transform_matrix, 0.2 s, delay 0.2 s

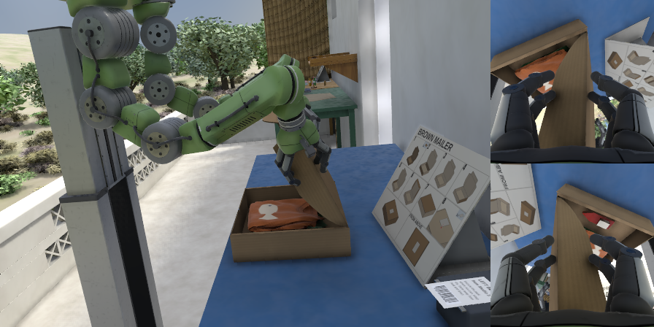R 508 -173 239, 14 45 -88, -92 -28 -29, 54, tips 18 -35 146, 18 35 146, -18 35 146, -18 -35 146. L 508 192 239, 14 -45 -88, 92 -28 29, 54, tips 19 35 146, 18 -35 147, -18 -36 147, -18 35 146. Base. Camera 500 -1163 544, -14 95 -26, 99 11 -12
right matrix: 0.375 -0.916 0.144 0.508 -0.849 -0.277 0.450 -0.173 -0.372 -0.291 -0.882 0.239; gripper: 0.054; thumb: 0.018 -0.035 0.146; index: 0.018 0.035 0.146; middle: -0.018 0.035 0.146; ring: -0.018 -0.035 0.146
left matrix: 0.374 0.916 0.142 0.508 0.848 -0.276 -0.453 0.192 -0.376 0.290 -0.880 0.239; gripper: 0.054; thumb: 0.019 0.035 0.146; index: 0.018 -0.035 0.147; middle: -0.018 -0.036 0.147; ring: -0.018 0.035 0.146
base: 0.000 0.000 0.000

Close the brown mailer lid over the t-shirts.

right matrix: 0.378 -0.913 0.152 0.485 -0.850 -0.278 0.447 -0.172 -0.366 -0.299 -0.881 0.226; ring: -0.018 -0.034 0.146
left matrix: 0.377 0.914 0.148 0.485 0.847 -0.275 -0.456 0.192 -0.376 0.297 -0.878 0.226; middle: -0.018 -0.035 0.146; ring: -0.018 0.035 0.147
